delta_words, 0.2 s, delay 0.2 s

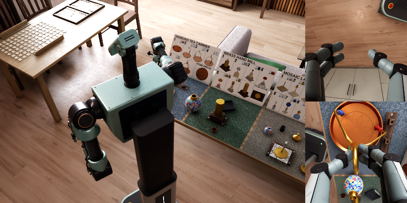R -22 1300 1556, 0 100 0, 52 0 85, 6, tips 0 -12 145, 12 11 147, -12 11 147. L -503 1357 959, -16 99 5, 69 15 -71, 44, tips 0 31 146, 12 -30 147, -12 -30 147. Base. Camera 1546, -3 73 69, 100 5 0

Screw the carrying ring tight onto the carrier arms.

R down 4 near 1 cw 44 close 6t500514494i500489495m500487495 L away 1 close 1t500500500i500500500m500500500 B500500500
